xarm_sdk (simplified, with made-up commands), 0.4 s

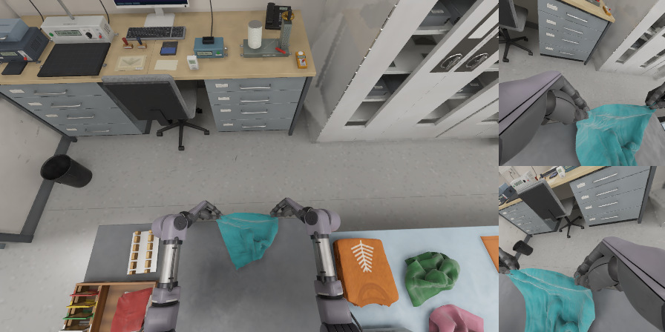R 368 -110 907, -24 77 -58, 93 0 -38, 0, tips 14 40 125, 21 49 125, 5 48 126, -12 43 55, -28 40 51. L 368 118 906, -24 -78 -58, -92 0 38, 0, tips 14 -40 125, 20 -47 124, 5 -50 127, -12 -43 56, -28 -41 51. Base. Camera 220 -2 1731, 41 -1 -91, -3 -100 0
right.set_servo_cartesian([367.9, -109.6, 907.2, -147.2, -45.9, 65.4])
right.set_gripper_position(0)
right.move_thumb(14.1, 40.5, 125.1)
right.move_index(20.6, 49.2, 125.2)
right.move_middle(5.0, 47.6, 125.8)
right.move_ring(-11.8, 43.4, 55.4)
right.move_little(-27.7, 40.1, 50.5)
left.set_servo_cartesian([367.5, 118.5, 905.7, 146.3, -46.3, -64.1])
left.set_gripper_position(0)
left.move_thumb(14.2, -40.0, 125.4)
left.move_index(20.4, -47.2, 124.5)
left.move_middle(5.0, -49.8, 126.8)
left.move_ring(-11.8, -42.9, 55.5)
left.move_little(-27.8, -40.6, 50.8)
base.move(0.0, 0.0, 0.0)

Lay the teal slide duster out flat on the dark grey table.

right.set_servo_cartesian([366.6, -109.9, 947.2, -160.7, -50.0, 75.5])
right.move_thumb(17.8, 63.7, 115.1)
right.move_index(19.7, 36.9, 119.8)
right.move_middle(5.0, 36.6, 119.2)
right.move_ring(-11.6, 42.9, 55.6)
right.move_little(-27.4, 39.6, 51.0)
left.set_servo_cartesian([366.1, 118.8, 945.9, 160.7, -50.2, -75.0])
left.set_gripper_position(2)
left.move_thumb(17.5, -64.7, 115.2)
left.move_index(19.5, -37.5, 120.5)
left.move_middle(5.0, -37.0, 119.8)
left.move_ring(-11.6, -42.1, 56.2)
left.move_little(-27.7, -40.7, 50.8)
